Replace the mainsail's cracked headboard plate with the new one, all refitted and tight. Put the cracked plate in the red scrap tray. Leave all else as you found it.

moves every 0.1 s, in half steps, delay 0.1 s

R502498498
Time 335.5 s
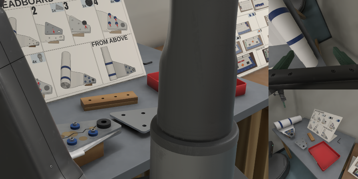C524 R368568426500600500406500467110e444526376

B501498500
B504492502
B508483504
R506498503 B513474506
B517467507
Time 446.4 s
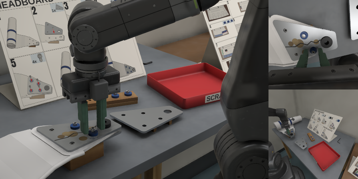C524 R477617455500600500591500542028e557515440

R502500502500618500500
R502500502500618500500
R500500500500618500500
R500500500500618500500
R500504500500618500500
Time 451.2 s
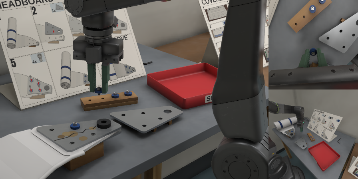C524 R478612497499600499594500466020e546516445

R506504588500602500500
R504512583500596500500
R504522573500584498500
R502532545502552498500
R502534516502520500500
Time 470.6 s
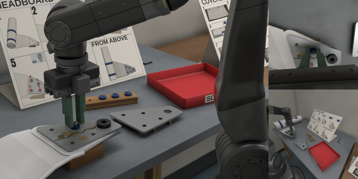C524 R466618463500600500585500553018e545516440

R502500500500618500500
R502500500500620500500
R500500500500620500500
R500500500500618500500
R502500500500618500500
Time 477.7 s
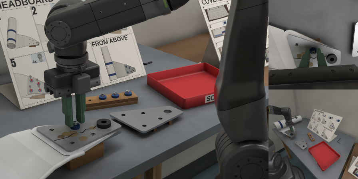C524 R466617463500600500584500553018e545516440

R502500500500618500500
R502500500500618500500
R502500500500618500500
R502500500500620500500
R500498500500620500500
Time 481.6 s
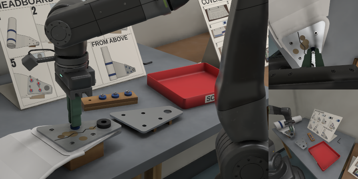C524 R466617463500600500448500586009e545516440

R500500502500382502500
R502500502500380502500
R502500502502380500500
R502500502502380500500
R502500502500380500500
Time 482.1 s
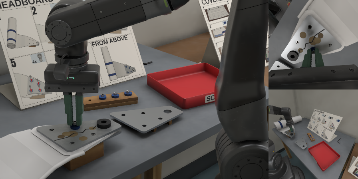C524 R466617463499600500400499492009e546516440

R502500502500382500500
R502500502500382500500
R502500502502382500500
R502500502502382500500
R502500502500382500500
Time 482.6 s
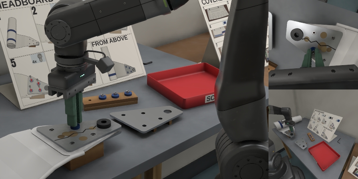C524 R466617462500600499463499407009e546516440

R502500502500382500500
R502500502502382500500
R502500502502380500500
R502500502502380500500
R502500502502382500500
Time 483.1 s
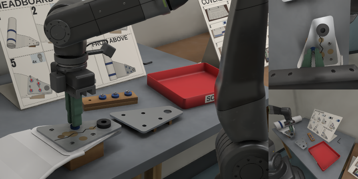C524 R466617462500600499567499426009e545516440

R502500502502382500500
R502500502500382500500
R502500502500382500500
R502500502500382500500
R502500502500382502500
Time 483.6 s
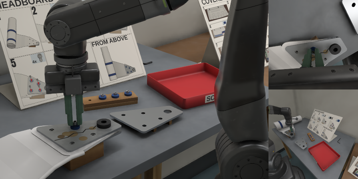C524 R466617462500600500596500527009e545516440

R502500502500382502500
R502500502502382500500
R502500502502408500500
R502500502500454500500
hold
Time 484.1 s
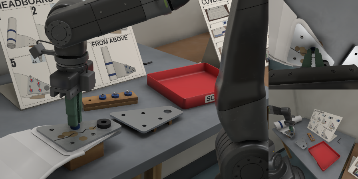C524 R466617462500600500532500595009e546516440

hold
hold
R502500502500502500519
hold
hold
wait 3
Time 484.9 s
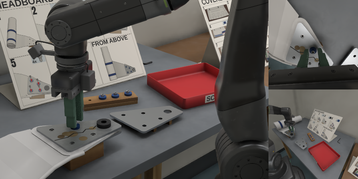C524 R466617463500600500531500595028e546516440

R500500500500526500500
R500500500500574500500
R500498500500606500500
R502498500500616500500
R502500500500618500500
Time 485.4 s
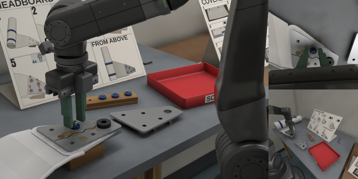C524 R466617463500600500571500571028e545516440

R502500500500618500500
R502500500500618500500
R502498500500618500500
R502498500500618500500
R500500500500618500500
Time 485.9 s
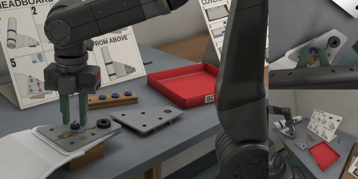C524 R466617463500600500595500469028e545516440

R500502500500618500500
R500506500500618500500
R502510500500618500500
R502510502500618500500
R502508502500590502500
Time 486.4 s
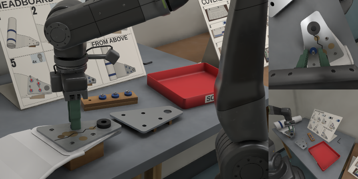C524 R466618463500600500514500401028e545516440

R500504500500544502500
hold
hold
hold
R502498500498500500472
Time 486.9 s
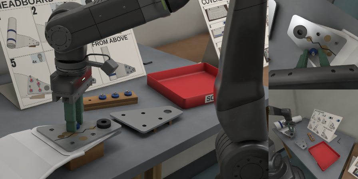C524 R466620463500600500473500404028e544516440

hold
hold
hold
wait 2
R502496502
R502492502
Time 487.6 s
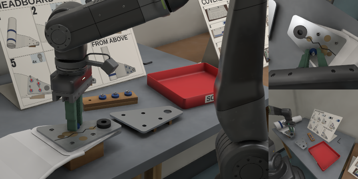C524 R466619463500600499473499404020e544516441

R502492500502474500500
R500494500502426500500
R500496500500394500500
R500496500500384500500
R502496500500382500500
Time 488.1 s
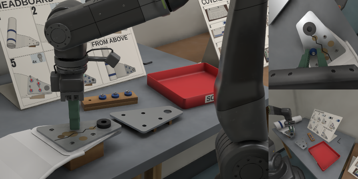C524 R466619463500600500519500402020e545516441

R502496500500382500500
R502496500500382500500
R502496500500382500500
R502496500500382502500
R502496502500382502500
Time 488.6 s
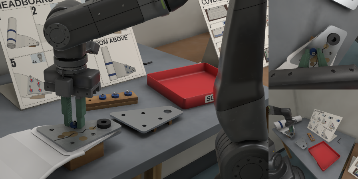C524 R466619463501600500596499473020e544516440

R502496502502382500500
R502496500502382500500
R502496500500382500500
R502498500500384500500
R501490504500412500500
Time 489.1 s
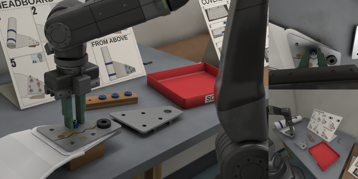C524 R466618463500600501567500575020e545516440

R503474507500464500500
R505468523500518500500
R505476547500562500500
R506488570498590500500
R507496580500604500500
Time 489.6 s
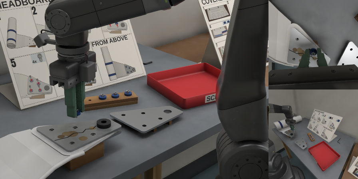C524 R467613468500600500553500585020e547516441

R508498584500610500500
R508500584500610500500
R508502584500610498500
R508502584502612498500
R508502584502612500500
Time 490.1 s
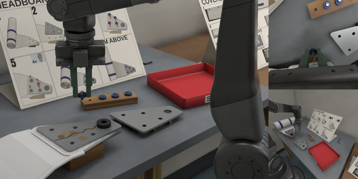C524 R468612490500600499600500499020e540517446

R508500582502610500500
R508506582500608500500
R507514578500604500500
R506524559500582500500
R504536531502544500500
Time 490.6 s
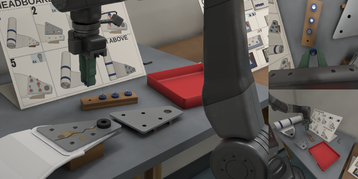C524 R470614513500600499551500414020e532519455

R503534510502516500500
R502516500
hold
R502498498
hold
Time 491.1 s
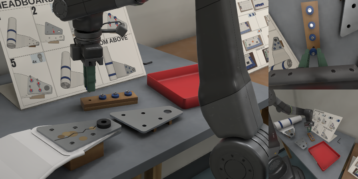C524 R470620517500600500532500405020e529521458

hold
hold
R500498498
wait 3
R502516498
R502530498
R500530498
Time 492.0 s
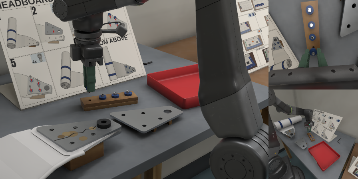C524 R470621517499600500532500405020e528521458

R500522500
R502516500
R502514500
R502508498
hold
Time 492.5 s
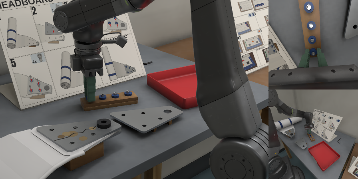C524 R470628517499600500532500405020e526522460

hold
hold
R502498500500500500524
hold
hold
R500500498
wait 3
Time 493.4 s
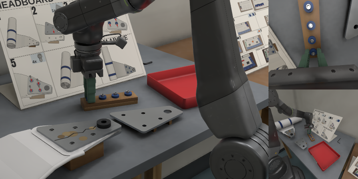C524 R470628517500600500532500405026e526522460

hold
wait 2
R502486500
R502464500
R506442489
R508426471500496500500
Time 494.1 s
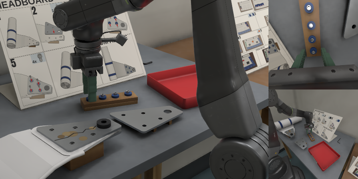C524 R470625517500600500532500405044e527521459

R514432443500494500500
R520454416500492500500
R525474397500488500500
R526486391500488500500
R526490393498488500500
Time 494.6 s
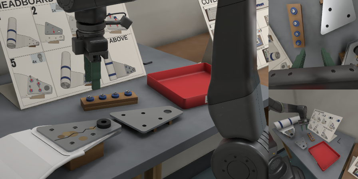C524 R474611500499600501539501408044e542517447

R526492393498488500500
R525494395498488500500
R523498398498490500500
R517510422498492500500
R511524455
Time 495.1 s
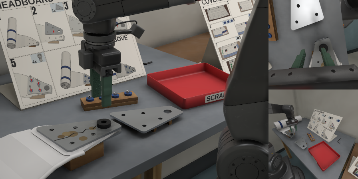C524 R481609471500600501548501412044e561515439

R505524480498498500500
hold
R500502498
R500500500
hold
hold
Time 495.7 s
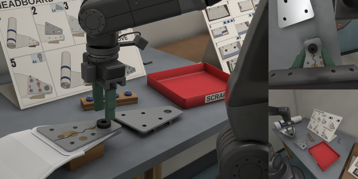C524 R483613465500600500550500413044e563516439

hold
R500500502
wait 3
R498516500
R498532502
R498532502
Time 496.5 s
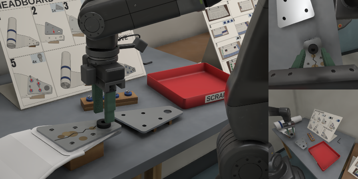C524 R482615465500600500550500413044e561515439

R500522500
R502510500
R502504500
hold
hold
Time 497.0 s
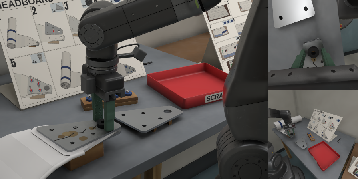C524 R482619465500600500550500413044e558515439

R502498500500500500460
R502498500500500500460
R500500500500500500460
hold
R500500502500500500490
R500500500500500500490
R500498500500500500490
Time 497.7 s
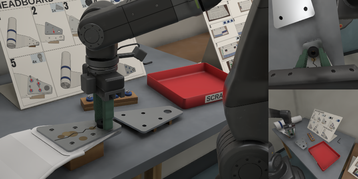C524 R482619465500600500550500413030e558515439

R500492500
R500482500
R500478500
R499476504
R492468513
R480464523
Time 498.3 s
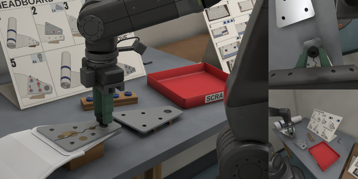C524 R482615465500600500550500413030e561515439

R461474543
R447488559
R440500568
R440508568
R442518566
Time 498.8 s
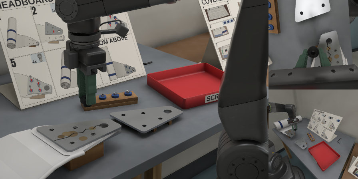C524 R471610477500600499550499413030e548516442

R446528563
R458548551
R473564532
R488566514
R497558504
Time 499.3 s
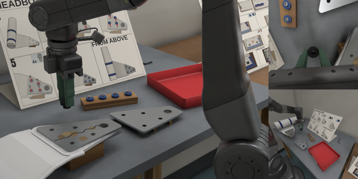C524 R458620492500600499550499413030e528520450

R502540500
R502524498
R502510498
hold
hold
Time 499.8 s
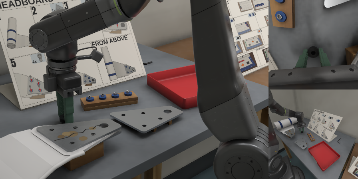C524 R457630492500600500550500413030e523521451

R502498500
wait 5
R504498499500500500540
R504498499500500500540
R502498500500500500540
R500500500500500500540
R502500500500500500540
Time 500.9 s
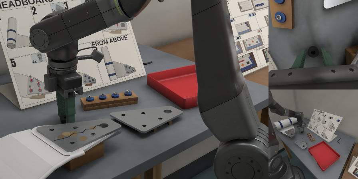C524 R457630492500600500550500413054e523521451

R502498500500500500540
R502498500
hold
hold
hold
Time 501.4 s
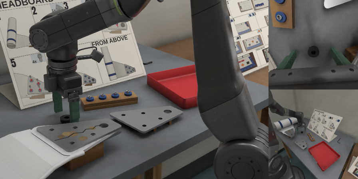C524 R457630492500600500550500413107e523521451

R502488498
R502468498
R503442496
R505422491
R517424468
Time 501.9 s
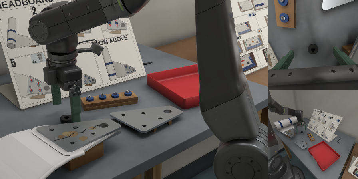C524 R457624492500600500550500413110e527520450

R529442436
R539466413
R540486405
R540498407
R539504411
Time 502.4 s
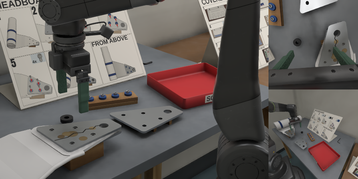C524 R465611474500600500550500413110e544516442

R532512430
R518520458
R509520481
hold
hold
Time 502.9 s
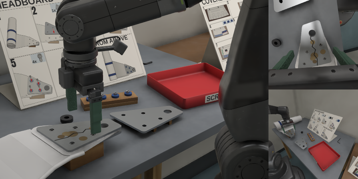C524 R472614459500600500550500413110e553515440

R500500500
hold
hold
R500516502
R498530502500498502500
R498530500
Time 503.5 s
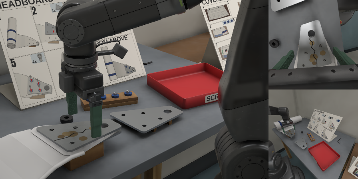C524 R472617459500600500550500413110e552515440

R500522500
R502512500
hold
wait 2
R500500502500500500493
hold
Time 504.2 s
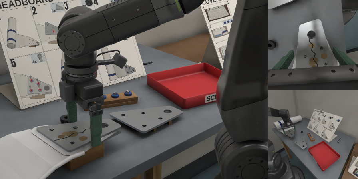C524 R471621459499600500551500414110e549516440

hold
R502500500500500500493
hold
R502500500500500500493
hold
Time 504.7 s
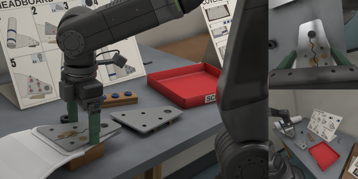C524 R471621459499600500551500414097e549516440

R502500500500500500493
R502494500500500500504
R500480500
R503462505
R512446512
R530446531
